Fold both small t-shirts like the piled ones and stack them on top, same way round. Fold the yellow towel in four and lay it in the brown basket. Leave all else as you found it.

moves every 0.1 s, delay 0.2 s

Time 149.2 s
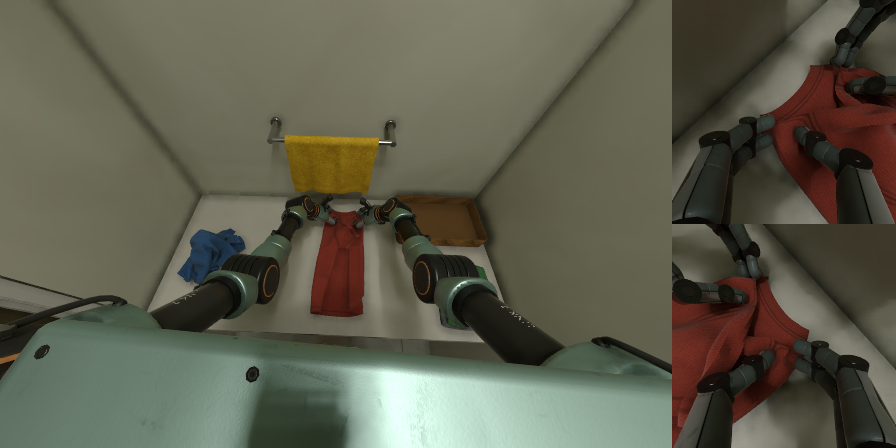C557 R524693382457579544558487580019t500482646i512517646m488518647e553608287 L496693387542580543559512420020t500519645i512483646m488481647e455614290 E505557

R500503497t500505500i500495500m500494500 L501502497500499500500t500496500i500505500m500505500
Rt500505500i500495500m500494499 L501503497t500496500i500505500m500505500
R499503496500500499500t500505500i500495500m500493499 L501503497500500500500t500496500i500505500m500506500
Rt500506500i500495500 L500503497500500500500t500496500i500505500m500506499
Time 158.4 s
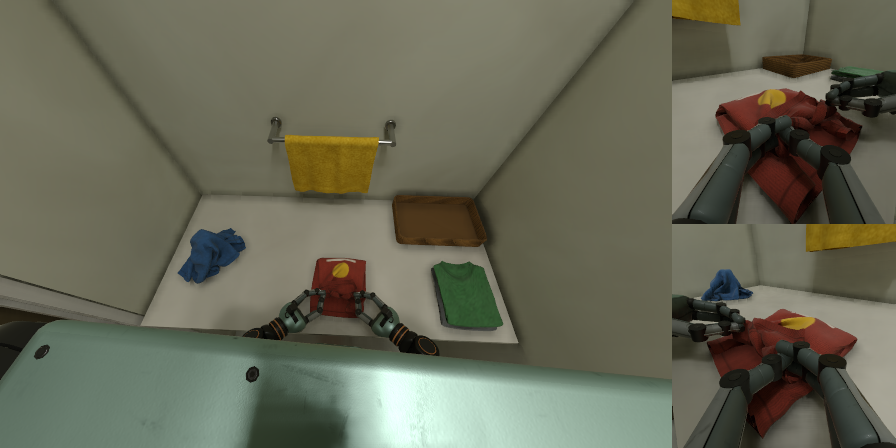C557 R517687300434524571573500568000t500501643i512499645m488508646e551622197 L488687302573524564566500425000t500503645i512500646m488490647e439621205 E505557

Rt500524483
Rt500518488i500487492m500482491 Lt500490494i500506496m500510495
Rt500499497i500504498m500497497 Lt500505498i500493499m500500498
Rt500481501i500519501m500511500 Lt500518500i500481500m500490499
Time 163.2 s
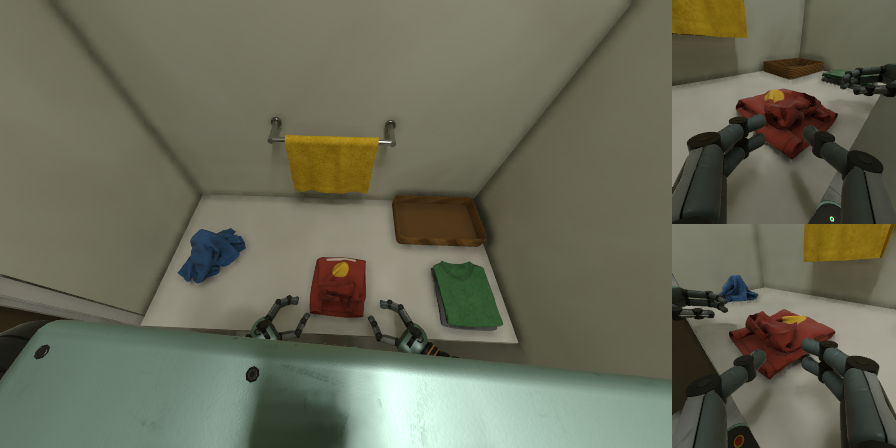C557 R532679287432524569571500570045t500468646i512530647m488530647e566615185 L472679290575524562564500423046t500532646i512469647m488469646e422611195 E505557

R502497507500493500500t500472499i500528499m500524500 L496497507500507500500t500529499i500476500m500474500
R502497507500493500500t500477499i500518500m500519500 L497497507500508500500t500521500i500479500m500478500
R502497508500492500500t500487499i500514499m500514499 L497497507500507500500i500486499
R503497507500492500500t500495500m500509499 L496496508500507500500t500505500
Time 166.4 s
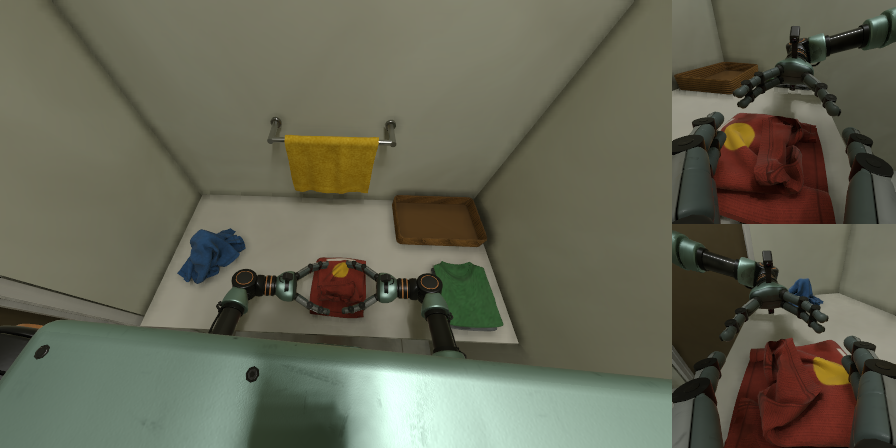C557 R509675305403522513513501599126t500425645i512573647m488573646e559630225 L491675305597523504504500400126t500574646i512427647m488427647e428629231 E505557

hold
hold
hold
R500499499
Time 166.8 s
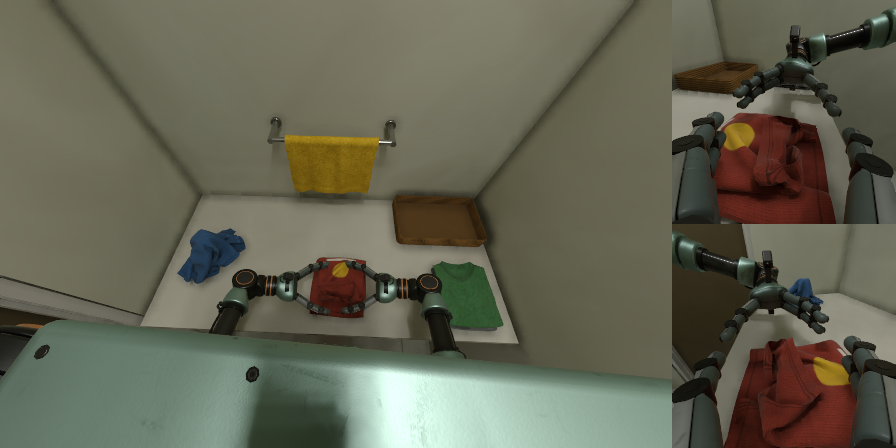C557 R509675305403522513513501599126t500425645i512573647m488573646e559630225 L491675305597523504504500400126t500574646i512427647m488427647e428629231 E505557

R500498498
hold
R500499499
hold
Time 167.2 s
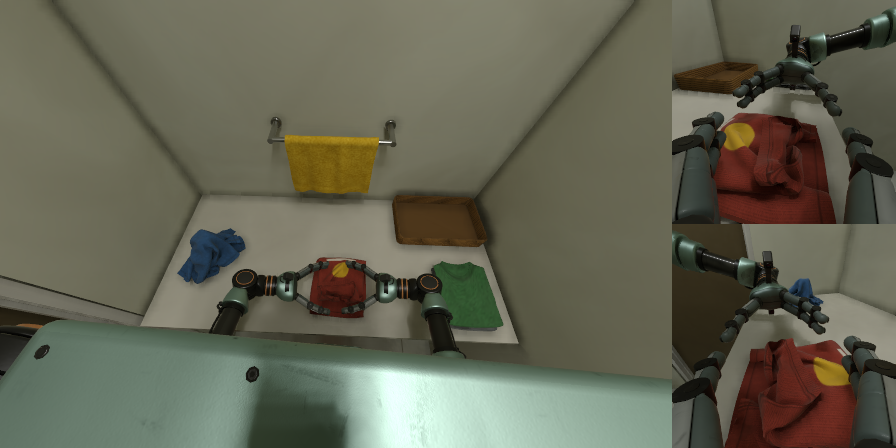C557 R509675305403522513513501599126t500425645i512573647m488573646e559630225 L491675305597523504504500400126t500574646i512427647m488427647e428629231 E505557

L500499499
R501501499501499500500 L499501499500502500500
R503505500501496500500 L498505499500504499500
R505509501500492500500 L496509499500508499500
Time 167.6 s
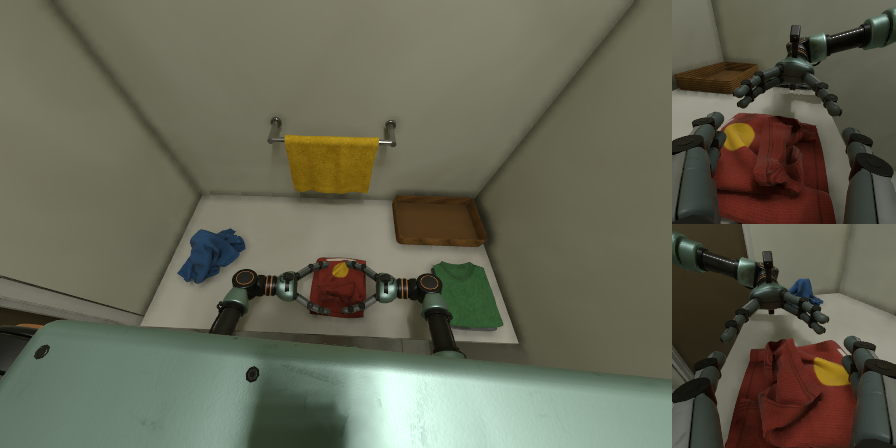C557 R509675305403522513513500599126t500425645i512573647m488573646e559630225 L491675305597523503504500400126t500574646i512427647m488427647e428629231 E505557

R506513502500489500500 L494512499501511500500
R507515500500488500500 L493514498501513500500
R507515498500488500500 L493514496500512500500
R506511493501489499500 L494511491500510500500
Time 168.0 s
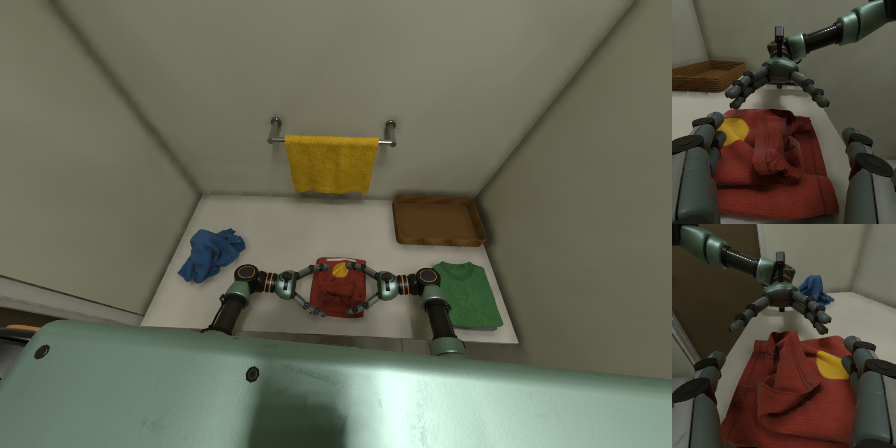C557 R511679305402522501501500600126t500425645i512573647m488573646e561631233 L489679304597522492491500400126t500574646i512427647m488427647e428630237 E505557

R503506488501493499500 L495506486500507501500
R501502483500496500500 L497502482501505501500
R500499481 L498499480
R500497481 L499496481500500500500
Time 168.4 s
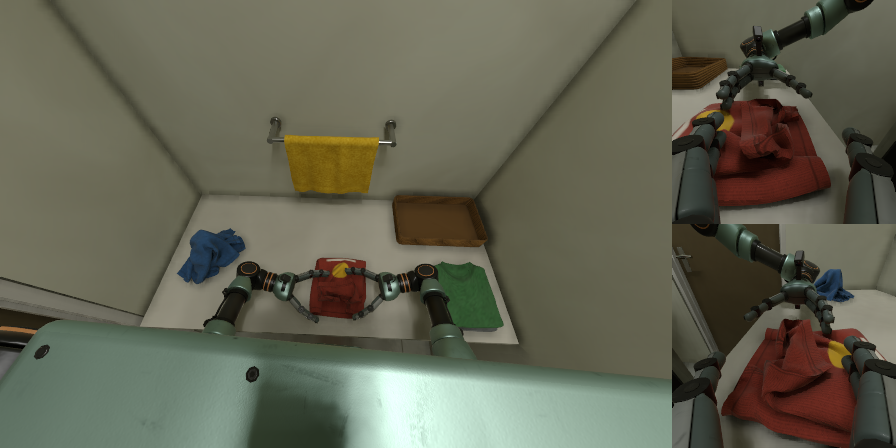C557 R513684302403522489489499599126t500425645i512573647m488573646e562630240 L486684300595522479479500402126t500574646i512427647m488427647e429630244 E505557

R500495482 L500495482
R499494482 L500494482
R499493482 L500494483
R499494482 L499494482
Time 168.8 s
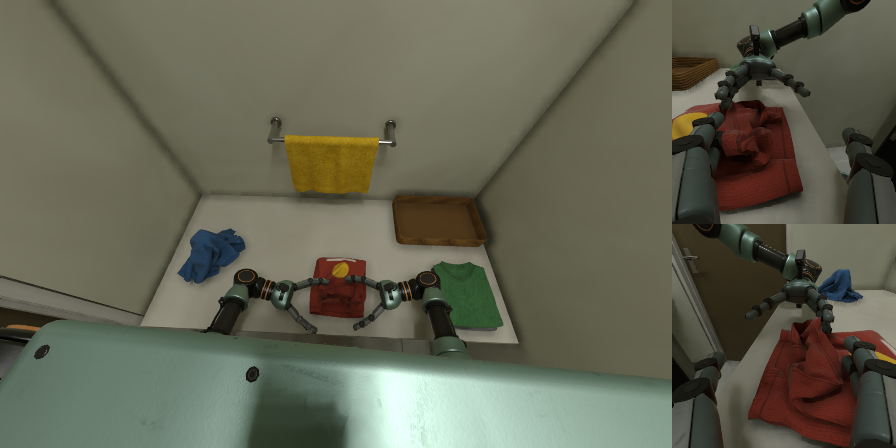C557 R513682295403522488488500599126t500425645i512573647m488573646e562631234 L486682293595522479478500402126t500574646i512427647m488427647e428630237 E505557

R499495481 L499495481
R499496481 L499496481
R500498481 L500498481
R500499481 L500499481
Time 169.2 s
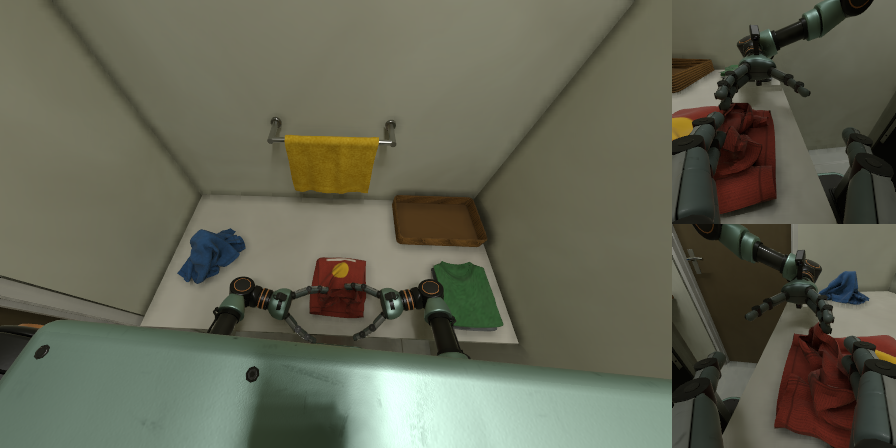C557 R513680287403522488488500599126t500425645i512573647m488573646e561630226 L485680286595523479478500402126t500574646i512427647m488427647e426628230 E505557

R500500481 L500500482
R499501481 L499501481
R499503482 L499502481
R499504482 L499503482
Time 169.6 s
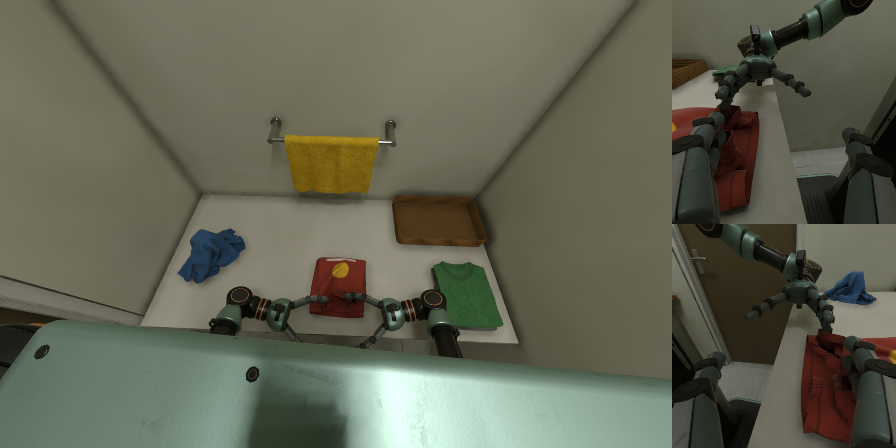C557 R513680280403522488488500599126t500425645i512573647m488573646e561630218 L485680278595522479478500402126t500574646i512427647m488427647e425627223 E505557

R499504481 L499504482
R499504481 L500504482
R500503482 L500503481
R500502482 L500502482
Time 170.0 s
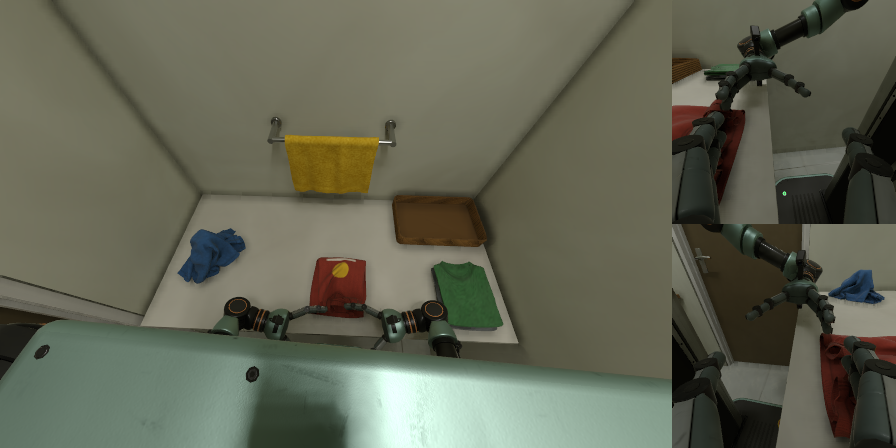C557 R512682272403522488488500599126t500425645i512573647m488573646e561628213 L485682271595522479478500402126t500574646i512427647m488427647e424625218 E505557

R499500482 L499500481
R500497482 L498497482
R503494483 L495494484
R507491486 L492492487
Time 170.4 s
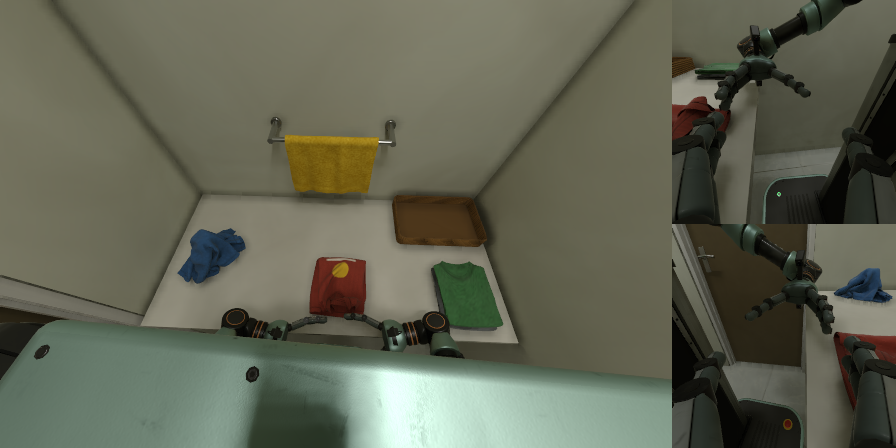C557 R512683265403522488488500599126t500425645i512573647m488573646e561627207 L484683263595522479478500402126t500574646i512427647m488427647e424623213 E505557

R510490490 L490490490
R510490492 L490490493
R508492495 L492491496
R505494497 L495494498
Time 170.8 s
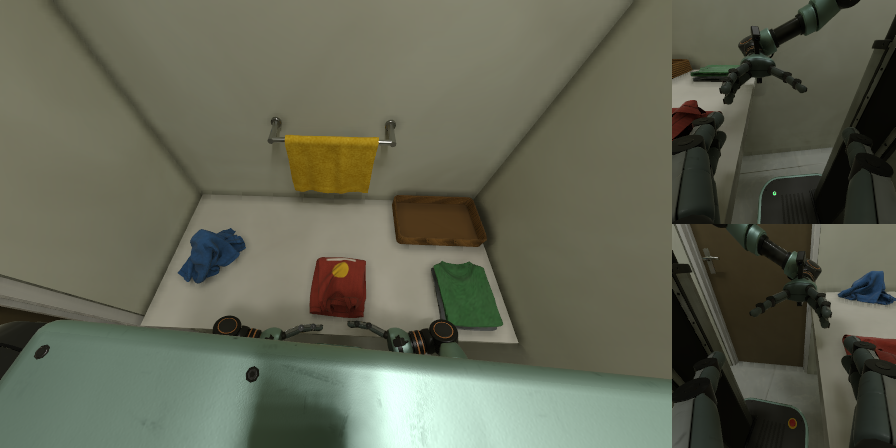C557 R515679260403523488488500599126t500425645i512573647m488573646e564624201 L481679258595522479478500402126t500574646i512427647m488427647e420619208 E505557

hold
hold
hold
hold
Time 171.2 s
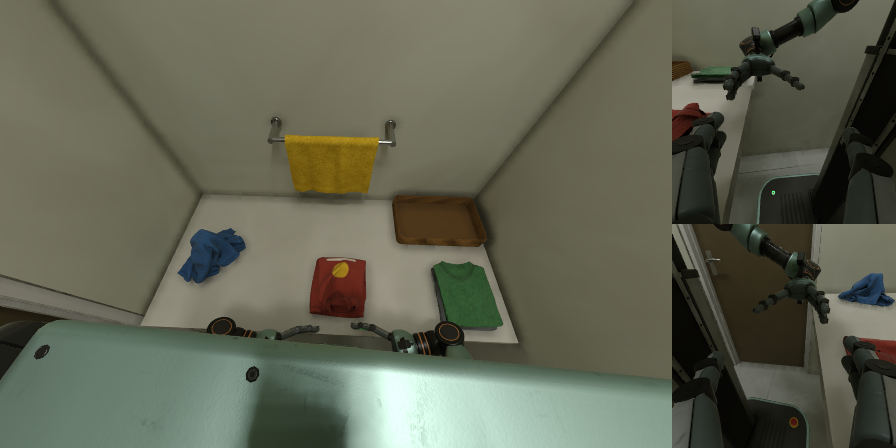C557 R516677259403522488488500599126t500425645i512573647m488573646e566623199 L479677258595522479478500402126t500574646i512427647m488427647e417618206 E505557

hold
R500500501
hold
hold
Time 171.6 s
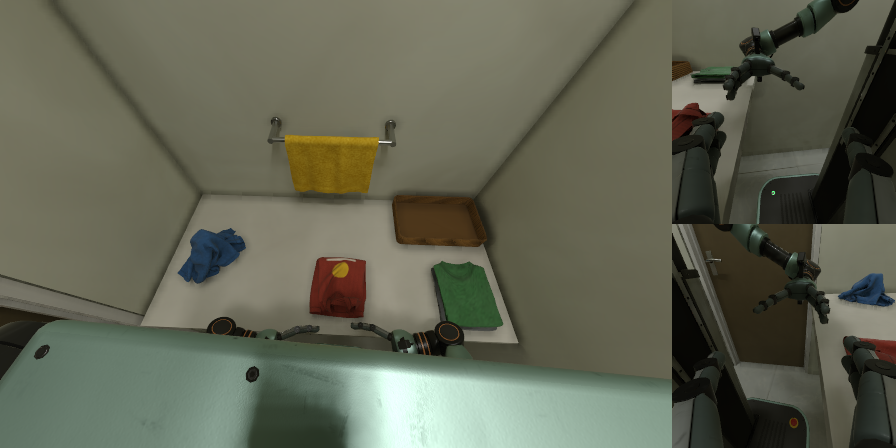C557 R516677259403522488488500599126t500425645i512573647m488573646e566623199 L479677258595522479478500402126t500574646i512427647m488427647e417618206 E505557

hold
R501501502503498498500t500509500i500492500m500491500
R502502505507496496500t500513500i500488500m500487500
R502503509510494493500i500489500m500488500
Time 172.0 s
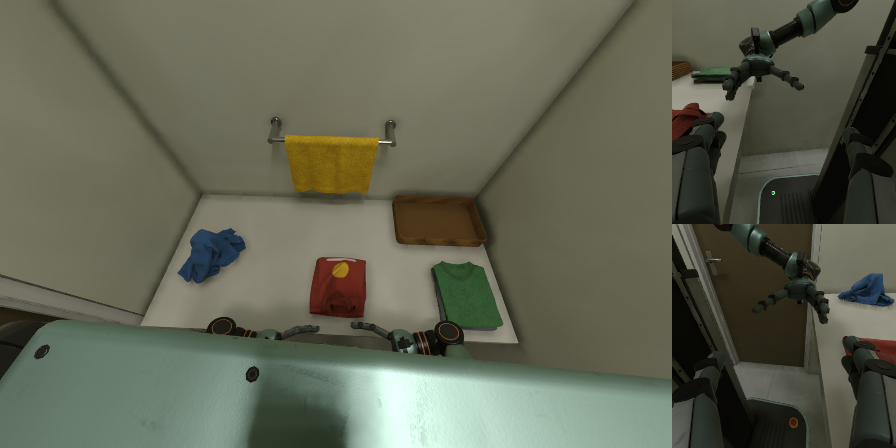C557 R516678259403522488488500599126t500426645i512573647m488573646e566623199 L479677258595522479478500402126t500574646i512427647m488427647e417618206 E505557

R502504511512492492500t500505500i500501500m500501500
R503505512513491492500t500506502i500495501m500495501
R505504513514491492500t500497500i500497500m500497500
R506504513513492491500t500500499i500497499m500496499
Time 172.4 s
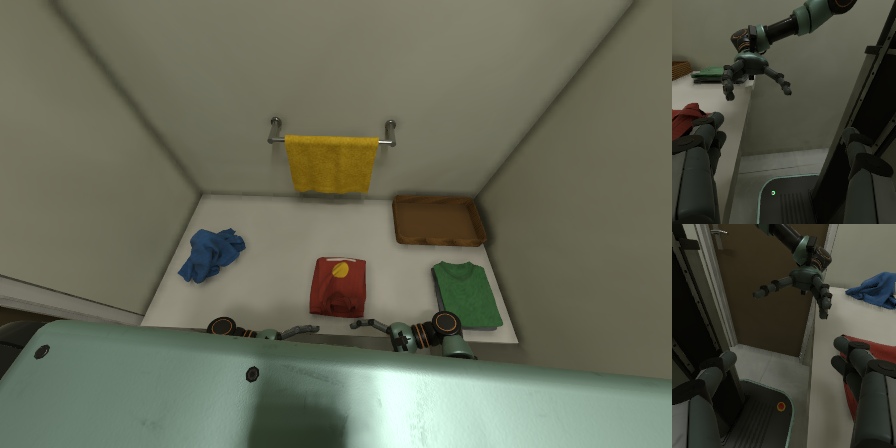C557 R517680263407534483477486596108t500438646i512564647m488563647e565624201 L479677258595522479478500402126t500574646i512427647m488427647e417618206 E505557

R507504514513491490500t500501499i500498499m500498499
R508504515513491491500t500510501i500495501m500494501
R508503516513491491500t500521501i500484501m500484501
R509503517512491491500t500502500i500498500m500498500
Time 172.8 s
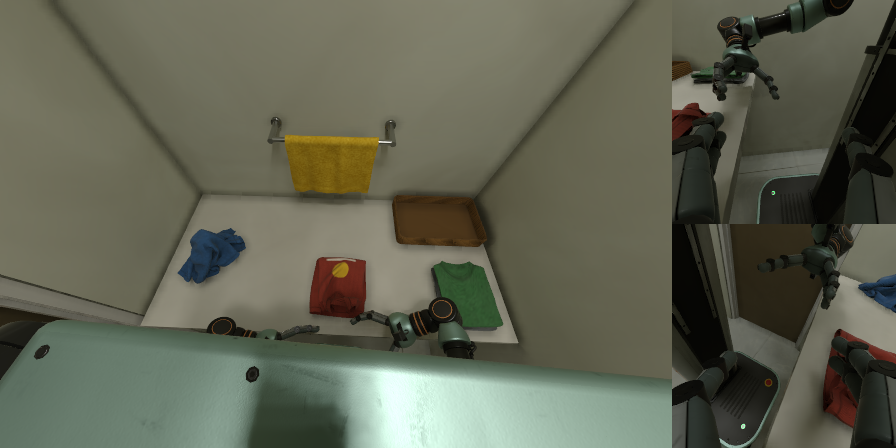C557 R520682268415549480463473589102t500439646i512559647m488558646e563626205 L479677258595522479478500402126t500574646i512427647m488427647e417618206 E505557

R511502518512490490500t500494499i500503499m500505499
R512502519512490490500
R512502519512491490500t500494499
R513501520512491489500
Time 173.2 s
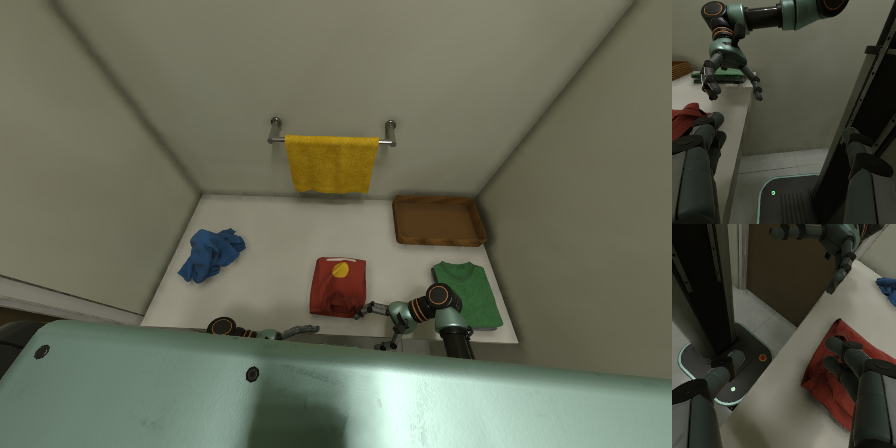C557 R525683275426563479447464577093t500444646i512555647m488554647e562628210 L479677258595522479478500402126t500574646i512427647m488427647e417618206 E505557

R514500520511490489500
R515499521511490489500
R516499521510490489500
R517498522510490489500
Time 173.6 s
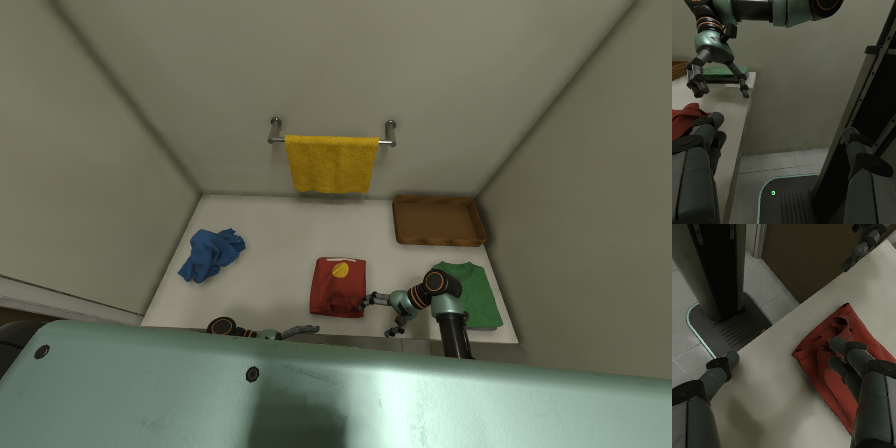C557 R531684284439577481432462562100t500441646i512557647m488558646e559629216 L479677258595522479478500402126t500574646i512427647m488427647e417618206 E505557

R518497523510490488500
R519496523510490487500
R519496523509491487500
R521494524509491487500
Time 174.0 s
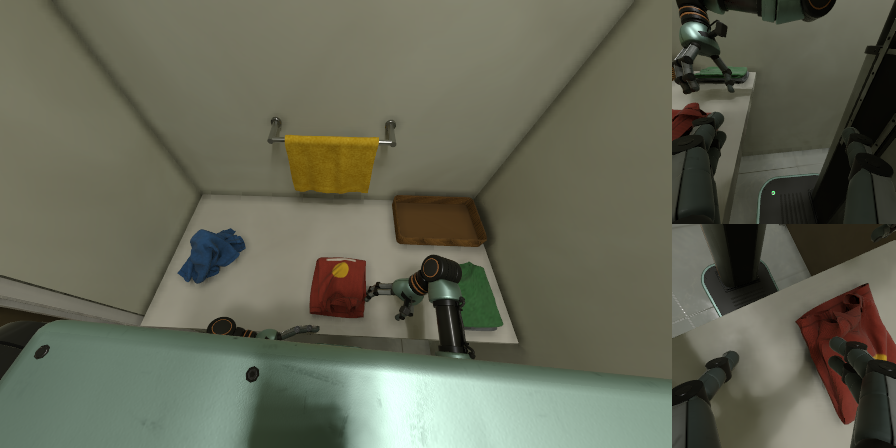C557 R538684293455588485418466546100t500441646i512557647m488558646e557630222 L479677258595522479478500402126t500574646i512427647m488427647e417618206 E505557

R521493523508491487500
R522490524508490487500
R523488524507490486500
R524486524507491485500
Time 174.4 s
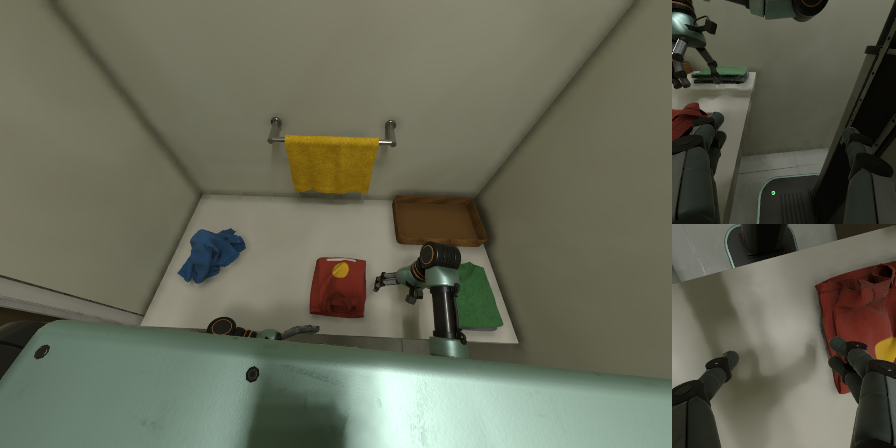C557 R547682303474596491408478531100t500441646i512557647m488558646e555631229 L479677258595522479478500402126t500574646i512427647m488427647e417618206 E505557

R523486522506492485500
R519488517505494488500
R514491512503495491500
R507495506
